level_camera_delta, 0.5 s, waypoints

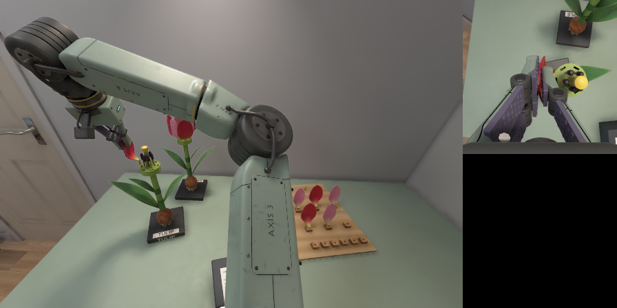R -299 220 432, -6 88 47, 100 3 8, 2. Base. Head 14 31. Camera 590, 0 52 85, 100 0 0

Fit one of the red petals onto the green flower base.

R498500498504499500498 B500500500 E499500
